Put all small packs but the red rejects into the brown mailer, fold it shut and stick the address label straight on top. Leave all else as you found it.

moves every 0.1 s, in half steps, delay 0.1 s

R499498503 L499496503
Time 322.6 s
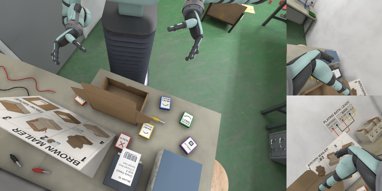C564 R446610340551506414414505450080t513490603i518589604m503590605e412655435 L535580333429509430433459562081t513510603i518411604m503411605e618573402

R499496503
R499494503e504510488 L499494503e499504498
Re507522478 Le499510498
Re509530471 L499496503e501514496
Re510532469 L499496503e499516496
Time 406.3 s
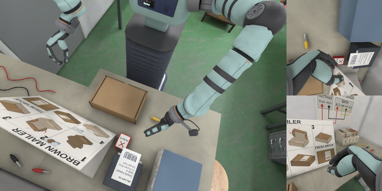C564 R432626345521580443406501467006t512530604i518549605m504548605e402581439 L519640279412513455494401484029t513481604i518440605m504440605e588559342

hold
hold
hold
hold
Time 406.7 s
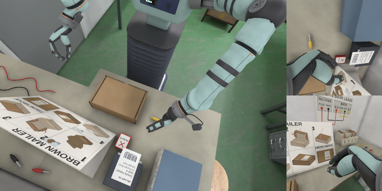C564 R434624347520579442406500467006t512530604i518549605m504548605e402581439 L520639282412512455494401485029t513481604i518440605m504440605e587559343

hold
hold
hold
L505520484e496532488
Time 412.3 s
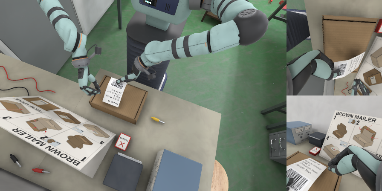C564 R466642321554582481468500405000t512534604i518542605m504542605e412595414 L487643333412523458489405472000t513467604i517460605m503458604e580567340

Lt502483494i500506497m501505497
R502498503
hold
hold
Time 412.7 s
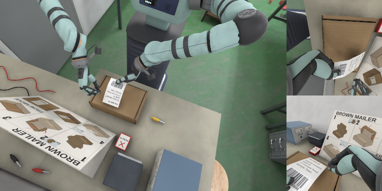C564 R466642321554582481468500405000t512534604i518542605m504542605e412596414 L487643333412523458489405472000t513467605i518460605m504458604e580567340

R525510493 L501516502502500506500
R549524485 L501532504504498512500
R558530480 L504534502503498510500
R556532481 L506528501502500506500e505536494
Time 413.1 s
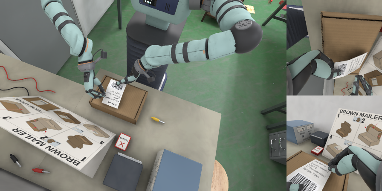C564 R473646318555582482468500405000t512534604i518542605m504542605e415598411 L487647333412519458494405470000t513467605i518460605m504458604e582574338

R540534489 L502514503e496516498
R523532497 L501502504
R508528501
R502524503
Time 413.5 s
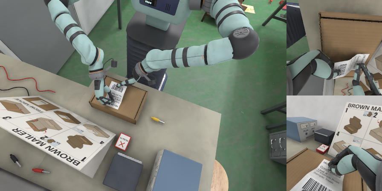C564 R481654316554582481468500405000t512534604i518542605m504541604e420605405 L487651333411518458496405469000t513467605i518460605m504458604e583578337

R501520504
hold
hold
R501514504503500500500 L500498503519502492500
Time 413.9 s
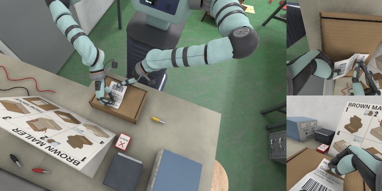C564 R481655315554582481468499405000t512534604i518542605m504539601e421606405 L487651333411518458496405469000t513467605i518459605m504458604e583579337

L499500506539502485500
L496500505543500484500e365360564
L494494495542498485500e327368597
L495486486539496485500e373428578
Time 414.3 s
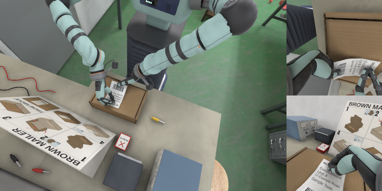C564 R481655316554582482468500405000t513534604i518542605m504537600e421606405 L487652334414538467486420442000t513467605i518459605m504459604e560555349

Rt501514495i499491496m500502503 L499494493539500482500t501484493i499505497e442488533
Rt503523489i498484492m500498500 L504502495529500485500t501492497i499503499m500502499e478508507
Rt503526487i498483491m500498500 Lt500501500i500499500m500501500
L503498498m500499500
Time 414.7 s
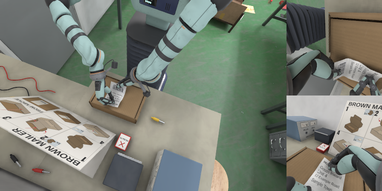C564 R481655315554582482468500405000t513536603i518541605m504536600e421606405 L487652334418552477479435427000t513467605i518459605m504459604e552554353

R501512504t503523488 Lt500501500i500498501m500498500
Lt500501500i500497501m500497500
Lt500502499i500495501m500496500
Lt500506500i500488501m500492501
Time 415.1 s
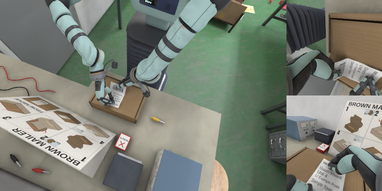C564 R481655316554582482468500405000t512538603i517541605m504537600e421606405 L487652334418552476479435427000t513470605i518458606m504457604e552554353

Lt500504499i500486499
Lt500502500i500486498
Li500494498m500497501
Li500501500m499498501
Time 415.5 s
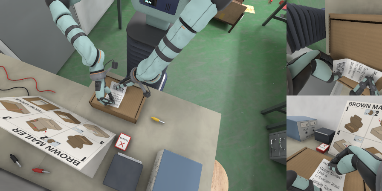C564 R481655316554582482468500405000t512538603i517541605m504537600e421606405 L487652334418552476479435427014t513474604i518445605m504450604e552554353

Li500504501m499498501
L502496509
L508492524m500498501
L513486540i500501500
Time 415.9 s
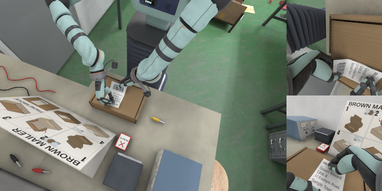C564 R481655315554582482468500405000t512538603i517541605m504536600e421606405 L488652334418553476480435427013t513473605i518447605m503448606e552553353

L518482552
L516482546
L510488525503502500500m499501498
Lm500501499
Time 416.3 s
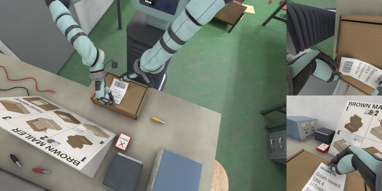C564 R481655316554582482468500405000t513539603i518542605m504535599e421606405 L491649343418552476480435427013t513473605i518448605m503447606e556548354

hold
hold
hold
hold
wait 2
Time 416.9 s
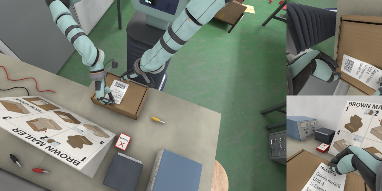C564 R481655316554582482468500405000t513539603i518542605m504535599e421606405 L491649343418553477479435427013t513473605i518448605m503448605e556548354

R501498502t503520489m500501502 L525482503t500503500i500497500m500497500
R504486505498496501500t502512494i499490495m500506504 L549462508t500509500i500491500m500491500
R519476518489474509500t501497500i500503499m499513505 L565448513t500514500i500486500m500486500e563450512
R534476534482450516500t500487502i500509500m499517505 L575442518t500518500i500482500m500484500e583454509
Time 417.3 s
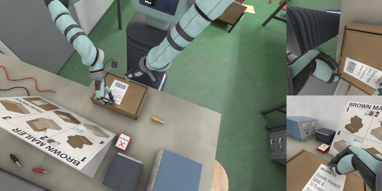C564 R481654316554582483472499404000t513539602i518543605m504537601e421605405 L497644343418553477479435427022t513478605i518443605m503443605e561544355

R539490541479442519500t500486502i500510500 L568448518t500515500i500486500m500486500e582468507
R535506536481446518500 L551462514e565482505
R520520520489468509500 L526480505e535492503
R506524505497490502500 L507492499e507500499
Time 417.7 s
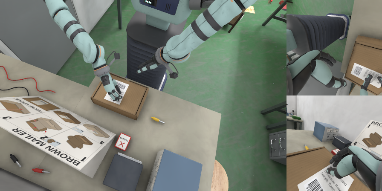C564 R489653324548587491511483402014t513526604i518553605m503553606e419600405 L510635346418552476480435427054t513494605i518427605m503427605e578536357

R500520503500498500500
Rm500502501
R500506503
R492494503
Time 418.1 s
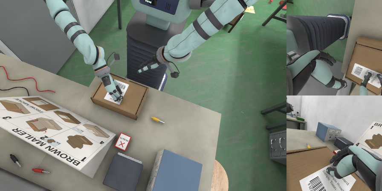C564 R489655324548587490514482403014t514527604i518553605m504554605e420600405 L511634346418553477479435427056t513495605i518427605m503427605e580536357

R455490517t498497501
R421490531t499499501
R442502527
R481516515t500501500
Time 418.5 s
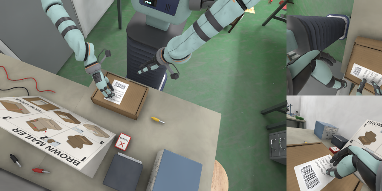C564 R478654328548588491513483402017t512524605i518554605m503554606e415596410 L510635346418553477479435426056t513495605i518427605m503427605e580536357

R499518506
R503518500m500498500
R503506500t498497500
R506494505m499497500
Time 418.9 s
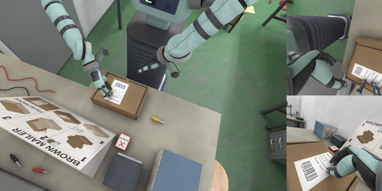C564 R477655329548587490514482403015t514527604i518554605m504556605e414595412 L511634346418553477479435427056t513495605i518427605m503427605e579536357

R527492532t498497500m499496500
R544492557
R533502545t501500500m500500499
R513514517t500501500m500501500
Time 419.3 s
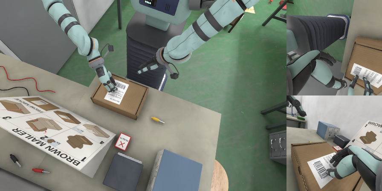C564 R483654335547588491513483402016t512524604i518554605m503552605e412598415 L510635346418553477479435427056t513495605i518427605m503427605e580536357

R505516504
R502516499
R502504499m500501501
R507492499t499498501m500501501
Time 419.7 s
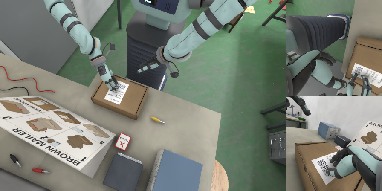C564 R483655337548587491514482403014t514526604i518554605m503553605e412601416 L510634346418553477479435427056t513495605i518427605m503427605e579536357

R532488508
R552490518
R539504515
R516516508t500501500
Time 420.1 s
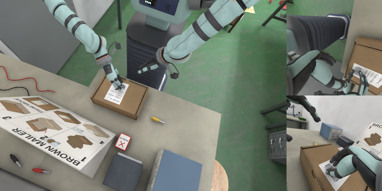C564 R490654338548588491513483402017t513524605i518554605m503554605e413603414 L510635346418553477479435427056t513495605i518427605m503427605e580536357

R502516503
R500518500m500499500
Rt499498500
hold
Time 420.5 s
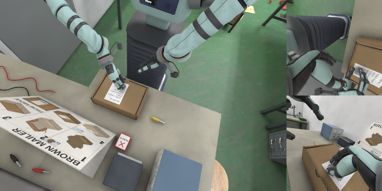C564 R491655339548587491514482403015t514527604i518554605m504555605e414605414 L511634347418553477479435427056t513495605i518427605m503427605e579536357

Rm499497500
Rt498498500
R501514502
R501502502t497498500
R498488501t497494501i500504500m499501501
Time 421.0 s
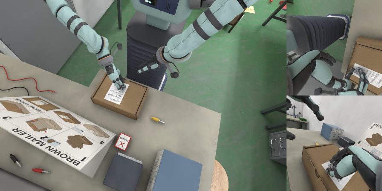C564 R491655339548587491514482403016t514526604i518554605m504555605e414605414 L511635346418553477479435427056t513495605i518427605m503427605e579536357

R494462505t498487500i500509500m499508501
R485440514t500485500i500514500m500515500
R462434532t501484500i500517500m501518500
R437438549m501513499
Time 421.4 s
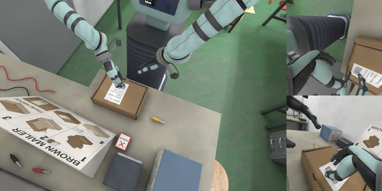C564 R489648339548588491513483402033t511516605i518561606m503561606e412599415 L510635346418553477479435427056t513495605i518427605m503427605e580536357

R426440555t501494500e463422577
R428440554
R440450544
R456462532
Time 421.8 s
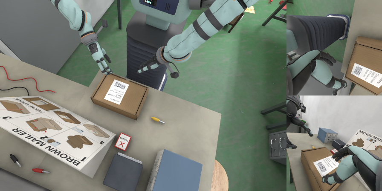C564 R474635351547588491513482402055t512505605i518573606m504574605e404583432 L510634346418553477479435427056t513495605i518427605m503427605e580536357

R476478518
hold
hold
hold
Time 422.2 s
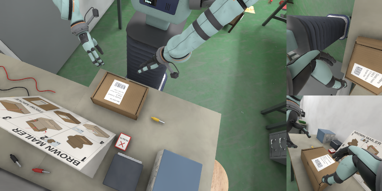C564 R468630355548587491513483402056t513505605i518574605m504574605e403578440 L510635346418553477479435427056t513495605i518427605m503427605e580536357

hold
R502496503
R504496502
hold
hold
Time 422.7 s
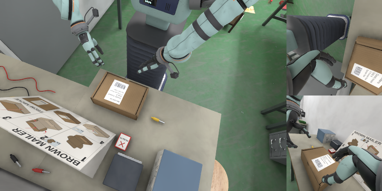C564 R468630355548587491514483402056t513505605i518574605m504574605e403578440 L510635346418553477479435427056t513495605i518427605m503427605e580536357

hold
hold
hold
hold
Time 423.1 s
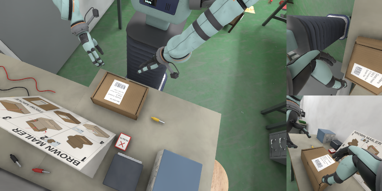C564 R468630355548587491514483402056t513505605i518574605m504574605e403578440 L510635346418553477479435427056t513495605i518427605m503427605e580536357

hold
hold
hold
hold
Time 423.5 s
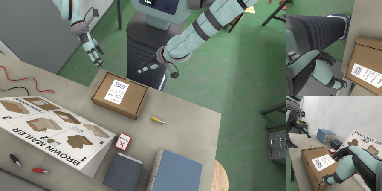C564 R468630355548587491514483402056t513505605i518574605m504574605e403578440 L510635346418553477479435427056t513495605i518427605m503427605e580536357

done
